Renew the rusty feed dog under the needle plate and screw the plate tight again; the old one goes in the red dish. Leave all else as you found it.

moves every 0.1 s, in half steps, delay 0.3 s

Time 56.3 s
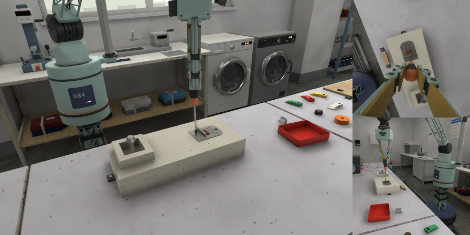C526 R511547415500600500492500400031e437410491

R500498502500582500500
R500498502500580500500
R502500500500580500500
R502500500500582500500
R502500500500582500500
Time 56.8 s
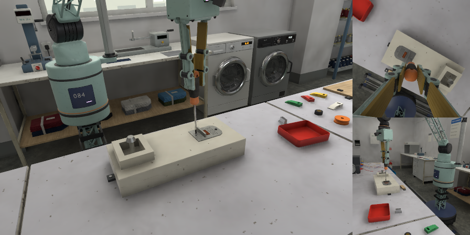C526 R511547415500600500431500428031e437410491

R502500500500580500500
R502500500500580500500
R502500500500580500500
R502502500500582500500
R502502500500582500500
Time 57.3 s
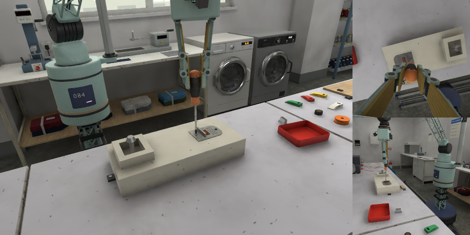C526 R512547415500600500400500502031e438410491

R500504498500580500500
R500504498500580500500
R500504498500582500500
R500504500500564500500
R500502500500530500500
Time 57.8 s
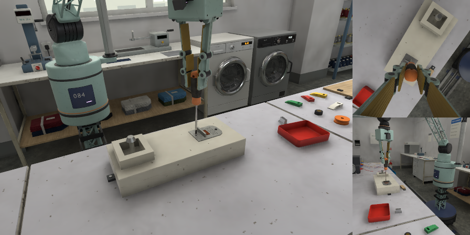C526 R512547415500600500429500570031e438410491

hold
hold
R500502500500500500500
hold
hold
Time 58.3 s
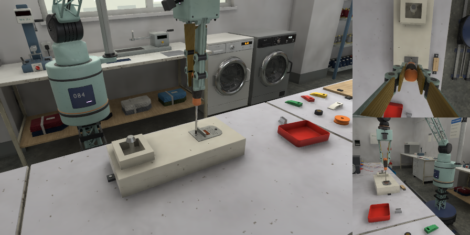C526 R512548415500600500466500594031e438411490

R500502500500464500500
R500502502500430500500
R498502502500416500500
R498502502500414500500
R498502500500414500500
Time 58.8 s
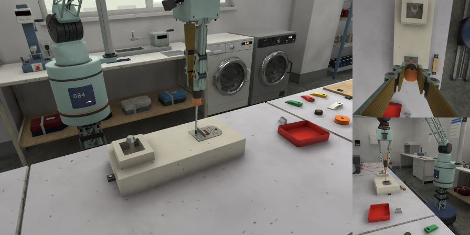C526 R512548415500600500458500591031e438411491

R500502500500416500500
R500502500500418500500
R498502500500416500500
R498502500500416500500
R498502500500416500500
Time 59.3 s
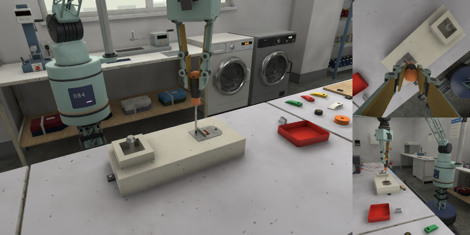C526 R512547415500600500406500534031e438410491

R498502500500416500500
R498502500500416500500
R500502500500418500500
R500502498500418500500
R500502498500416500500
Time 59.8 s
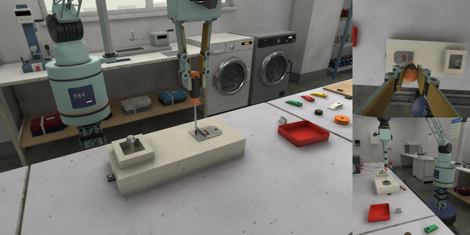C526 R511547415500600500409500458031e437410491

R498502498500416500500
R500502500500416500500
R500502498500416500500
R500502498500416500500
R500502498500418500500
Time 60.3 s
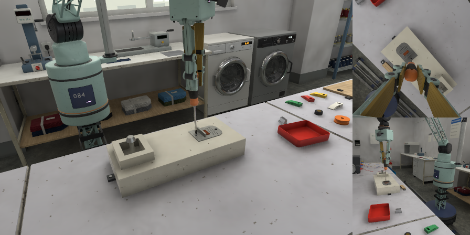C526 R511547415500600500465500406031e437410490

R500502498500418500500
R502502498500416500500
R500502498500416500500
R502502500500416500500
R502502500500416500500
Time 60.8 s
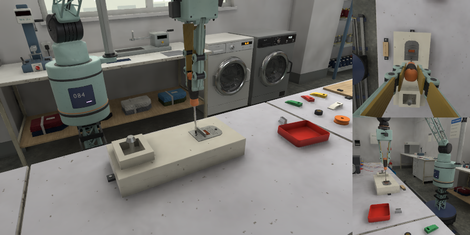C526 R511547414500600500541500409031e437410490

R502502500500418500500
R502502498500418500500
R502502498500416500500
R502502500500416500500
R502502500500416500500
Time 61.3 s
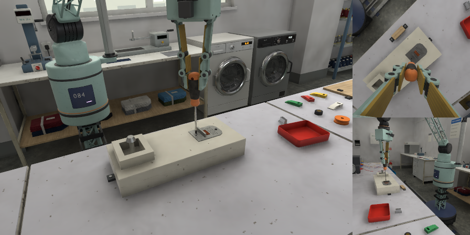C526 R511547414500600500590500457031e438410490

R502502500500416500500
R502502500500436500500
R500502500500468500500
hold
hold
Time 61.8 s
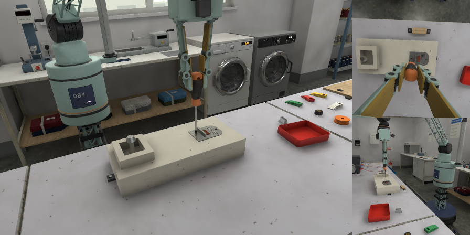C526 R512547414500600500591500541031e438411490

R500498498500518500500
R500496498500536500500
R500496498500556500500
R498498500500572500500
R498498500500580500500
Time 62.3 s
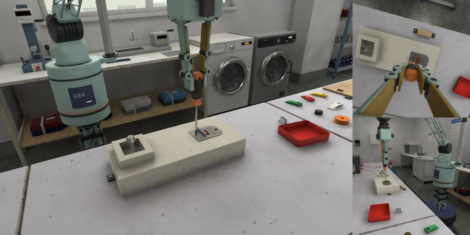C526 R512547414500600500587500550031e438411490

R498498500500582500500
R498498500500582500500
R498500500500580500500
R498500500500580500500
R500500502500580500500
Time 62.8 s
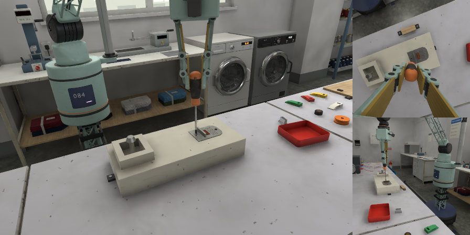C526 R512547414500600500599500487031e438410490

R500498502500582500500
R500498502500582500500
R498500502500580500500
R498500502500580500500
R500500502500582500500
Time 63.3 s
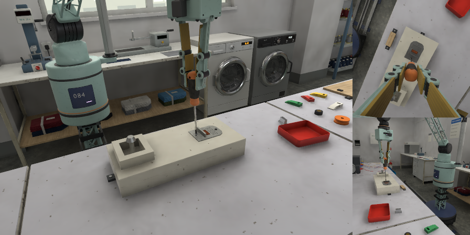C526 R511547414500600500563500422031e437410490

R500500502502582500500
R500500502502580500500
R500500500500580500500
R502500502500580500500
R502500502500582500500
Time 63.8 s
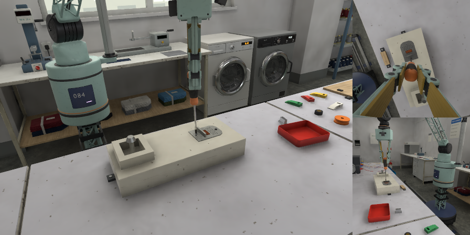C526 R511547415500600500492500400031e437410491

R500498502500582500500
R500498502500582500500
R502500500500580500500
R502500500500580500500
R502500500500580500500
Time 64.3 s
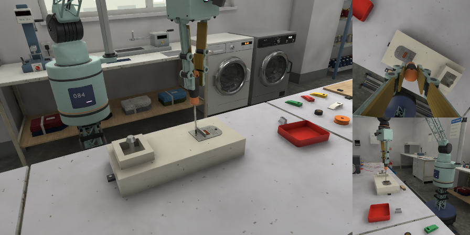C526 R511547415500600500426500433031e437410491

R502500500500582500500
R502500500500582500500
R502500500500582500500
R502500500500580500500
R502504500500580500500
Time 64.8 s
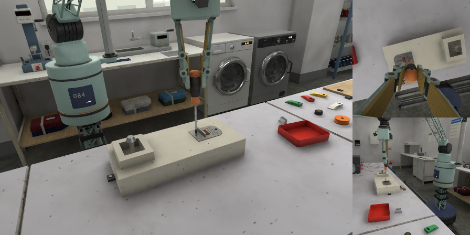C526 R512547415500600500400500502031e437410491

R502504498500580500500
R500504498500582500500
R500504498500582500500
R500504500500562500500
R500502500500530500500
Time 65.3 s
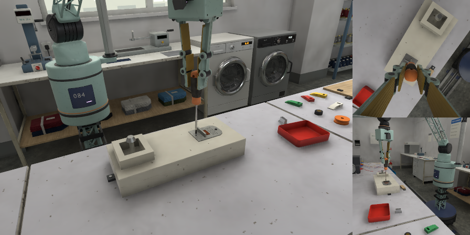C526 R512547415500600500429500570031e438410491

hold
hold
R500502500500464500500
R500502502500430500500
R500502502500416500500
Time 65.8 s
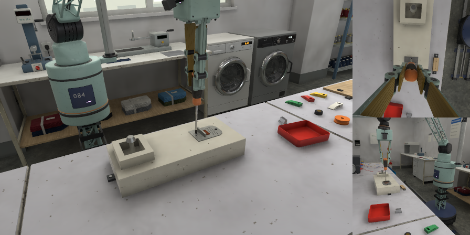C526 R512547415500600500466500594031e438411491

R498502502500414500500
R498502500500414500500
R498502500500414500500
R498502500500416500500
R498502500500416500500
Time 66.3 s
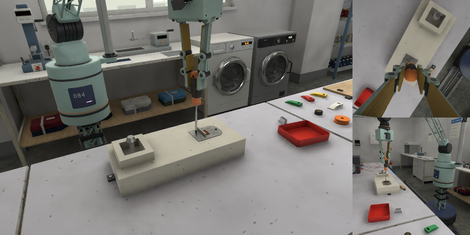C526 R512547415500600500421500562031e438410491

R498502500500416500500
R500502500500416500500
R500502500500416500500
R498502500500416500500
R498502500500416500500
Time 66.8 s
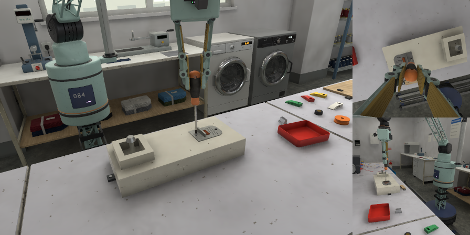C526 R511547415500600500401500488031e437410491

R498502498500416500500
R500502498500418500500
R500502498500418500500
R500502500500416500500
R500502498500416500500
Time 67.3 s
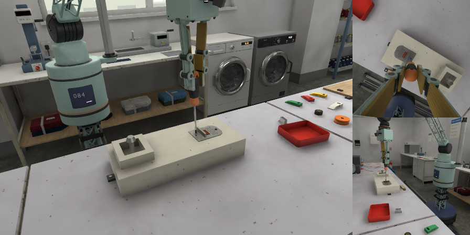C526 R511547415500600500438500421031e437410491

R500502498500416500500
R500502498500416500500
R500502498500416500500
R500502498500416500500
R500502498500418500500
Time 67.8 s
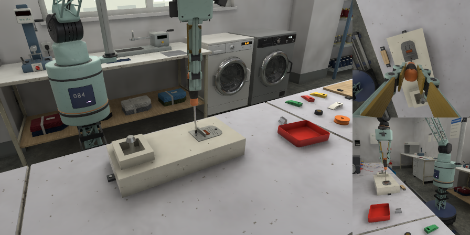C526 R511547415500600500511500401031e437410490

R502502498500418500500
R502502498500416500500
R502502498500416500500
R502502500500416500500
R502502500500416500500
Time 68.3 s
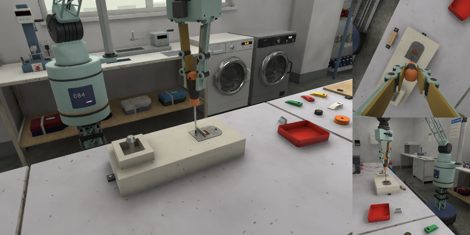C526 R511547414500600500578500437031e437410490

R502502500500418500500
R502502500500418500500
R502502500500416500500
R500502500500434500500
R500502500500468500500
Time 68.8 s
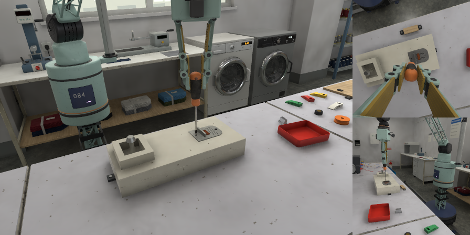C526 R512547414500600500599500510031e438411490

hold
hold
R500496500
R500488500500502500500
R500482500500508500500
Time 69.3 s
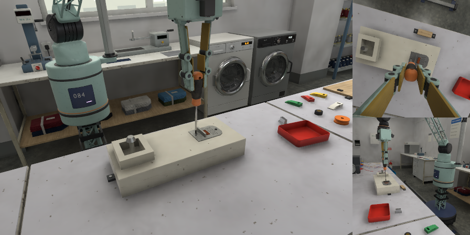C526 R512547414500600500585500553031e438411490

R500482500500516500500
R504486501500524500500
R511488504500528500500
R524492512500530500500
R535498518500532500500
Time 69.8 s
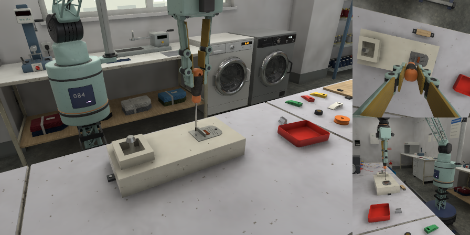C526 R512544414500600500588500548031e437410491

R541500519500534500500
R541500519500534500500
R541500519500534500500
R541500519500534498500
R530502515500532498500
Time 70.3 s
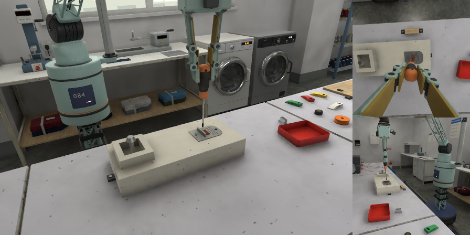C526 R519543418500600500598500521031e441411493

R517504509500528498500
R509502506500520498500
R506502503500518500500
R502500500500538500500
R500502500500566500500
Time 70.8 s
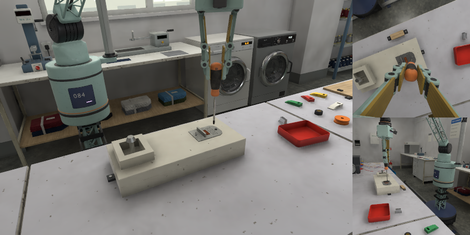C526 R527543422500600500600500491031e446414494

R498502502500578500500
R500502502500580500500
R500500502500580500500
R502500502500582500500
R502500502500582500500
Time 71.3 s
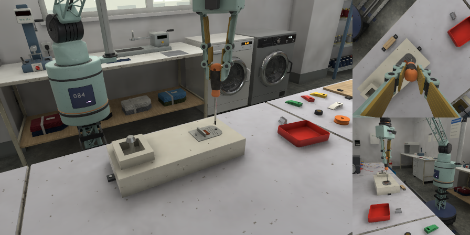C526 R528544422500600500589500455031e446414494

R502500502500580500500
R500502502500580500500
R500502502500582500500
R500502502500582500500
R500500502500582500500
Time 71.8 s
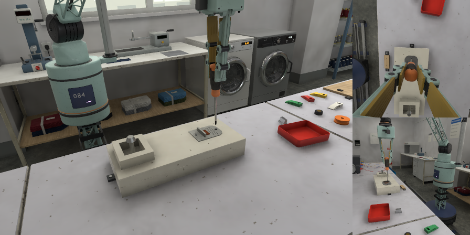C526 R528544423500600500527500404031e446414495

R500500502500582500500
R502500502500580500500
R502502500500580500500
R502502500500582500500
R502502502500582500500
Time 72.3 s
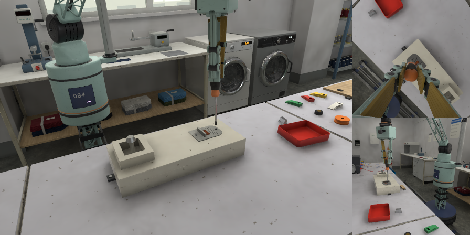C526 R528545423500600500452500412031e446414495

R502500502500582500500
R500500500500580500500
R500502500500580500500
R502502500500582500500
R502500500500582500500
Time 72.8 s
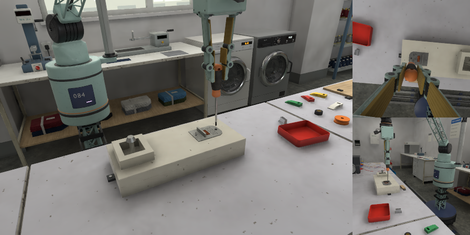C526 R529545424500600500405500469031e447414495

R502500500500582500500
R502502498500582500500
R502502498500582500500
R500502498500580500500
R500500498500580498500
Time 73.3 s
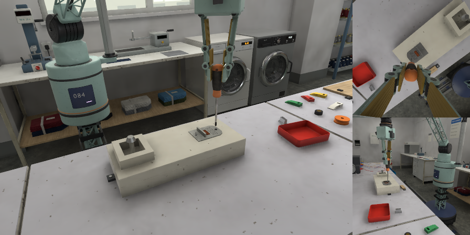C526 R529545424500600500410500543031e447415495

R502500498500582498500
R500500500500566500500
R500500500500534500500
hold
hold
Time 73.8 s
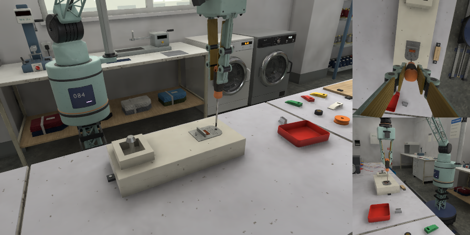C526 R529546423500600500465500594031e447415494

R500500500500500500500
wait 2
R500502500
R500504498500502502500
R500506498
R500508500
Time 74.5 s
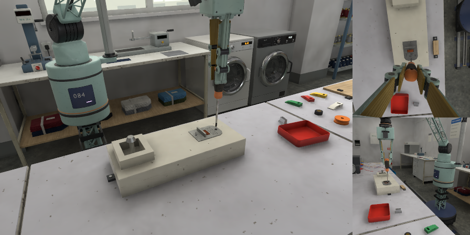C526 R529546423500600500479500598031e447415494

R500508502
R500508500
R500504500
R500504500500500500500
R500506500
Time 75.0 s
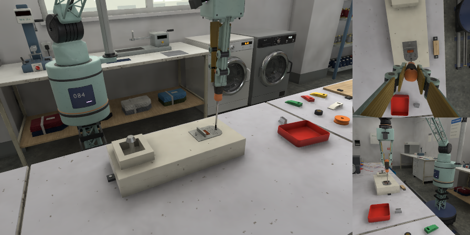C526 R529548423500600500480500598031e448416494

hold
hold
R500506500500466500500
R498504502500432500500
R498504502498418500500
